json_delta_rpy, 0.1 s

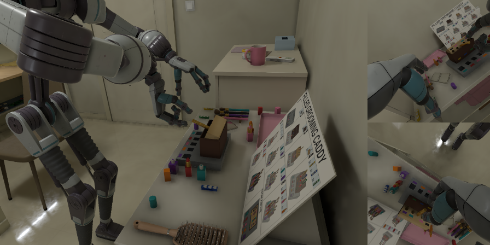R 579 -1 144, 91 -1 -41, -41 1 -91, 17, tips 21 32 154, 23 84 155, 9 55 93. L 531 247 157, 22 -4 -97, -96 18 -23, 119, tips 22 14 152, 30 -130 154, 6 -130 154. Base. Camera 864 -794 528, -31 84 -44, 95 31 -7

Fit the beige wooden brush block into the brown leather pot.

{"right": {"position": {"x": 3.0, "y": 0.0, "z": -1.5}, "grip": 0.15}}
